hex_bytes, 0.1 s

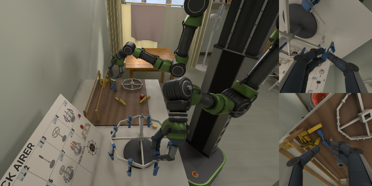R -164 567 1002, -20 97 -11, 89 13 -43, 28, tips 0 -23 145, 12 22 147, -12 22 146. L 77 486 313, -38 91 -16, 43 2 -90, 2, tips 0 11 145, 12 -11 147, -12 -5 145. Base. Camera 662, 2 58 81, 100 -3 0

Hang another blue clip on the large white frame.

8317ED83C8268737B5C858008008008008008008008008008127E782A800800800FFF800800800800800800800800800800800800
